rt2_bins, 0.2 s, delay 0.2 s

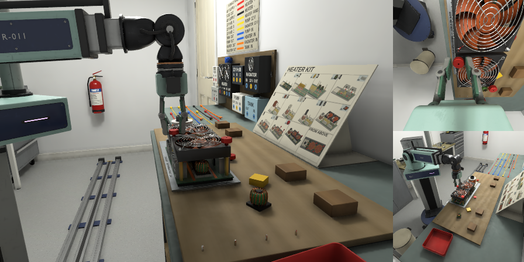R 396 349 127, 0 0 -100, 67 75 0, 31. Base. Camera 829 -141 276, -58 78 -24, 81 59 -3

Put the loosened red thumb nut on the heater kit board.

0 128 128 128 128 128 38 174 128 128 128
